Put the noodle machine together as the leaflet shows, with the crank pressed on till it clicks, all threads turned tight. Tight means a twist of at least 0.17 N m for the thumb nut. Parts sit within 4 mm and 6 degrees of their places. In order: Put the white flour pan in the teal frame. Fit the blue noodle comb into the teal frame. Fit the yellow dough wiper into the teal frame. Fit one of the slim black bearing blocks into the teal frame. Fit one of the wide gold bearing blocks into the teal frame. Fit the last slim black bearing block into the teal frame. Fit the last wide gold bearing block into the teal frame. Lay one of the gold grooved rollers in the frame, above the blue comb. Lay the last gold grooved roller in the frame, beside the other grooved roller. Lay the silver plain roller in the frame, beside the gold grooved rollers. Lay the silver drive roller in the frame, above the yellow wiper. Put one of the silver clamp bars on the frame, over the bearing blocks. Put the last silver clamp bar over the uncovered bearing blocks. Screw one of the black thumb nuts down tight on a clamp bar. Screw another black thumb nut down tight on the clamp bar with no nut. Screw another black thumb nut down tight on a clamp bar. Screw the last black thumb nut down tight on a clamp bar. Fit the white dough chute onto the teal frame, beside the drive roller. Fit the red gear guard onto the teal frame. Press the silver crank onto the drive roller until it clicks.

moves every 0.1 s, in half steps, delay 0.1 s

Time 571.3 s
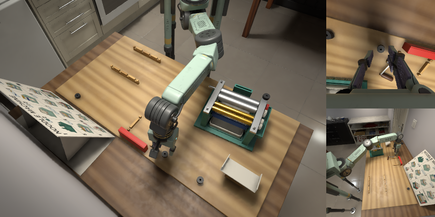C556 R492674327501600501407500537039e535625406

hold
hold
hold
R502522501
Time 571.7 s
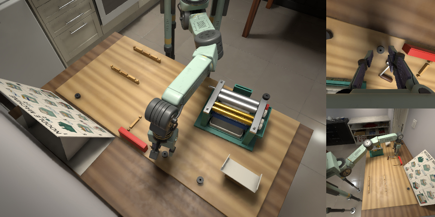C556 R492675327500600500407500537039e534625406

R500542503
R502542501
R500528500
R502514501
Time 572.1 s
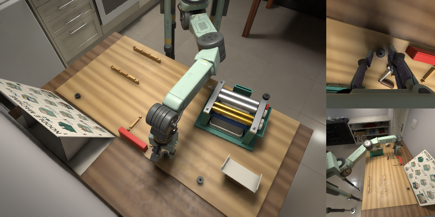C556 R493682327500600500407500537039e537627406

R500504500
hold
R499500502500500500461
R500500500
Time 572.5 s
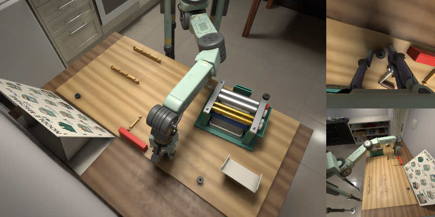C556 R493683327500600500407500537039e537628406

hold
hold
hold
hold
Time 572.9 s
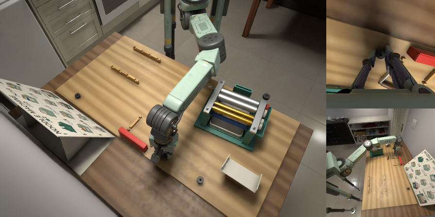C556 R493683327500600500407500537023e537628406

hold
hold
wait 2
R502474504500498500500
R510446510500490500500
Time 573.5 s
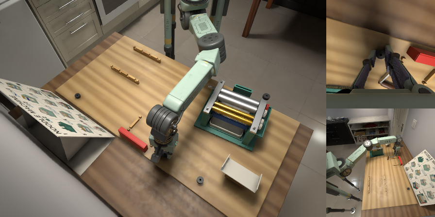C556 R493683327500600500407500537023e537628406

R529424531500470500500
R550420553500450500500e572430541
R564418570500436500500e593436547
R569420577502428501500e599464547
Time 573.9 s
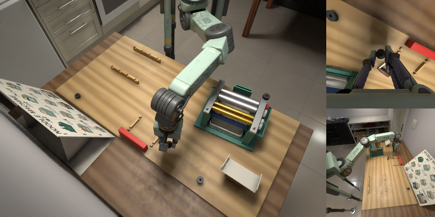C556 R498669334500600499401500516023e546618411

R572422579502424501500e596480547
R572424579503426500500e582478551
R576436585503422500500e583482557
R582450590503416500500e587482568
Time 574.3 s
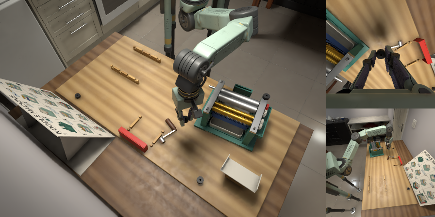C556 R513652351500600499407499463023e566611422

R586474593502410501500e592494574
R588490597503408503500e590494589
R587500596504408501500e585504589
R582500592503412500500e572506589
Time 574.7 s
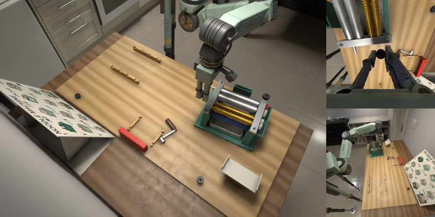C556 R531645371500600498449498414023e586608439

R572502579503424500500e557502585
R559504566502438501500e547516566
R538512542502460501500e532524536
R520520519503480500500e517518517
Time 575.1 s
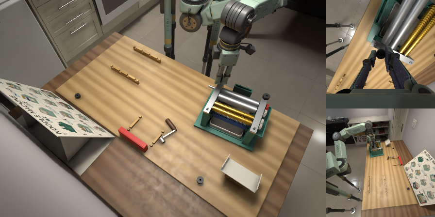C556 R547645388500600499503499400023e600610457

R508516506503492500500
hold
hold
R500500500
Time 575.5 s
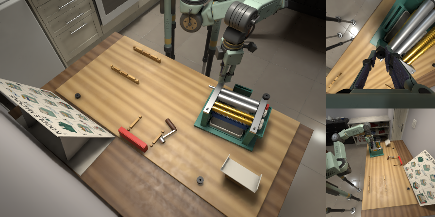C556 R549648391500600500512500401023e602613459

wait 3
R500504500500492500500
R500508500500484500500
R500508500500478500500
R500508500500474500500e503506500
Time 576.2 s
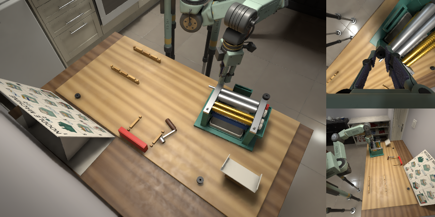C556 R549649391500600500520500402023e602612460

R500508500500466500500e503506500
R500508500500464500500e502498504
R500508500500464500500e502502501
R500508500500472500500e503504500
